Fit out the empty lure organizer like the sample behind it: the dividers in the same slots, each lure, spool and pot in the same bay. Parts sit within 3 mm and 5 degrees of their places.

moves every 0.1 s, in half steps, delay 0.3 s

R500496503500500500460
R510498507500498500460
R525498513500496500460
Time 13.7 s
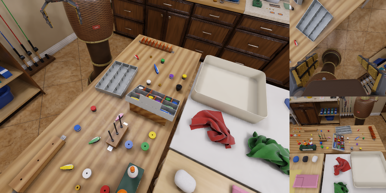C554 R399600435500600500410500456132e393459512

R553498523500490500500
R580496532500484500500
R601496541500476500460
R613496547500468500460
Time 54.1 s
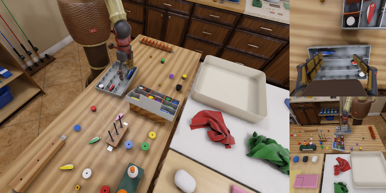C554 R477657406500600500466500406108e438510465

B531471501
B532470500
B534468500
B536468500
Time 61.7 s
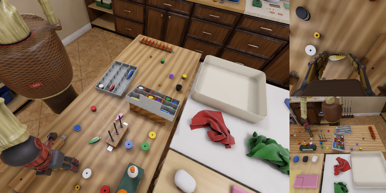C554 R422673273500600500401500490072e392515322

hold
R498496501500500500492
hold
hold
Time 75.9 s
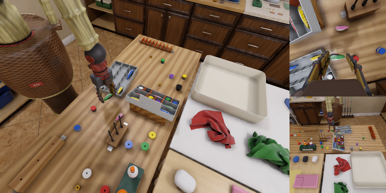C554 R457657364500600499437499422060e418492379

R522496629504478499500
R524498630503480500500
R524500630502482499500
R524502627502484499500
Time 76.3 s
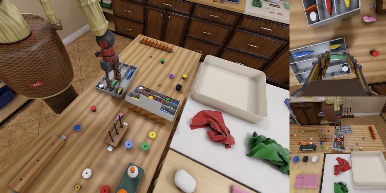C554 R461658386500600498449499414060e422492396

R520508613502488499500
R516514591503492500500
R510520560
R507520532
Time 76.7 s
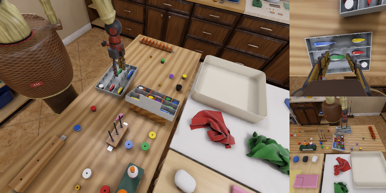C554 R467658416500600499463499407060e424493413

R502514513
hold
hold
hold
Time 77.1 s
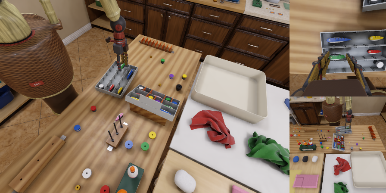C554 R469662429499600499466499406060e427498422

hold
hold
R498496501
hold
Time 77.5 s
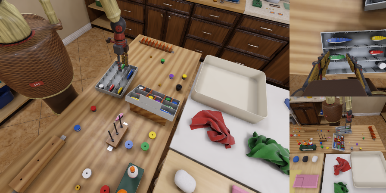C554 R469663430500600500466500406060e427498422

hold
R498510504
R496524505
R495536504
R498538501
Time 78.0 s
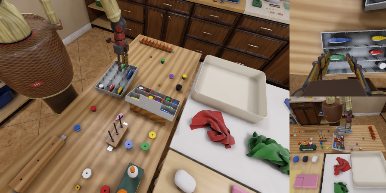C554 R470663430500600500466500406060e427498422

R498530501
R497518500499502498510
R496504501500502497505
R496498501
